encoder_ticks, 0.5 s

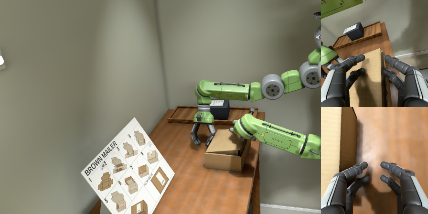R joints -6 22 39 35 59 -114 46, 612 -48 810, 0 37 -93, 100 -1 -1, 29, tips 19 -23 147, 18 22 146, -18 22 146, -18 -21 147. L joints -5 -34 49 91 86 -101 30, 419 -36 889, 20 -83 -52, -93 1 -36, 45, tips 19 31 147, 18 -30 147, -18 -31 147, -18 26 145. Torso joints 672. Base. Camera 189 1411 1638, 36 -85 -38, -93 -34 -12
1979,2295,2488,2450,2720,753,2570,29,19,-23,147,18,22,146,-18,22,146,-18,-21,147,1993,1664,2608,3086,3030,899,2386,45,19,31,147,18,-30,147,-18,-31,147,-18,26,145,672,0,0,2048

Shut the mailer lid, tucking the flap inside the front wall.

2036,2152,2707,2525,2773,573,2636,28,18,-23,147,18,22,147,-18,22,147,-18,-22,147,2012,1674,2632,3034,3109,825,2470,62,19,39,147,18,-38,147,-18,-39,147,-18,38,146,672,0,0,2048
